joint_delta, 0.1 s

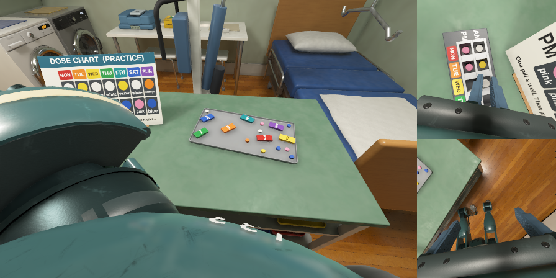R joints 134 45 -104 109 -56 97 -118, 375 -180 345, 0 0 -100, 0 -100 0, 110. L joints 82 134 -111 90 -110 53 72, 0 761 49, -10 41 -91, 97 25 1, 15. Torso joints 371. Base. Head 45 47. Camera 86 56 499, 48 48 -73, 71 -71 0

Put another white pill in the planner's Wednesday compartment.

R501499501498501502499500 L504496493498490498507495 T498 B500500500
